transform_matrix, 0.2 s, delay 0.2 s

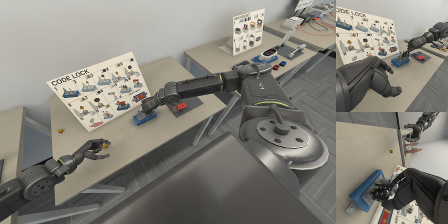R 494 -137 101, 58 0 -82, -3 100 -2, 28, tips 13 10 105, 13 64 105, 6 38 53, -9 36 47, -18 35 43. L 374 103 123, -26 -72 -64, -94 34 0, 25, tips 13 -14 104, 13 -66 106, 5 -36 62, -9 -34 56, -18 -33 50. Base. Camera 114 -37 619, 48 -29 -83, -52 -86 0
right matrix: -0.817 -0.026 0.577 0.494 -0.030 1.000 0.002 -0.137 -0.576 -0.016 -0.817 0.101; gripper: 0.028; thumb: 0.013 0.010 0.105; index: 0.013 0.064 0.105; middle: 0.006 0.038 0.053; ring: -0.009 0.036 0.047; little: -0.018 0.035 0.043
left matrix: -0.219 -0.940 -0.261 0.374 -0.604 0.341 -0.721 0.103 0.766 0.000 -0.642 0.123; gripper: 0.025; thumb: 0.013 -0.014 0.104; index: 0.013 -0.066 0.106; middle: 0.005 -0.036 0.062; ring: -0.009 -0.034 0.056; little: -0.018 -0.033 0.050
base: 0.000 0.000 0.000

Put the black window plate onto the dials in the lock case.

right matrix: -0.815 -0.021 0.578 0.494 -0.024 1.000 0.002 -0.137 -0.578 -0.012 -0.816 0.089; gripper: 0.012; thumb: 0.014 0.028 0.102; index: 0.014 0.048 0.102; ring: -0.009 0.036 0.046
left matrix: -0.219 -0.940 -0.261 0.374 -0.603 0.341 -0.721 0.103 0.767 -0.001 -0.642 0.123; thumb: 0.013 -0.013 0.104; ring: -0.009 -0.034 0.055
